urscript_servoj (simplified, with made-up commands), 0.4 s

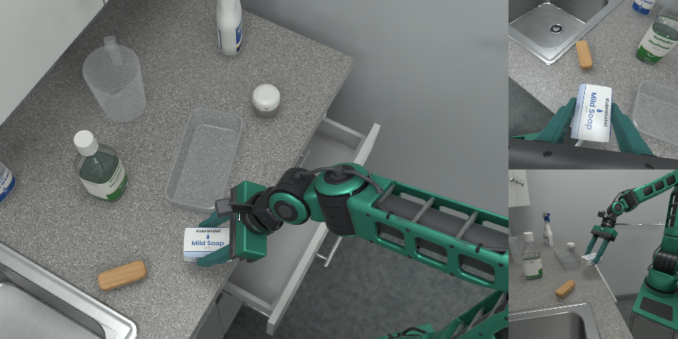R joints -80 -16 -48 134 -13 29 146, 583 231 1004, 15 55 -82, 96 -28 -1, 61. Camera 219 240 2054, 42 -12 -90, -27 -96 0
servoj([-1.4002, -0.2782, -0.8404, 2.3462, -0.2294, 0.5136, 2.5420])
rq_move(133)

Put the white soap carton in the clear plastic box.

servoj([-1.3862, -0.0999, -1.0567, 2.1622, -0.4353, 0.5609, 2.6013])
rq_move(140)
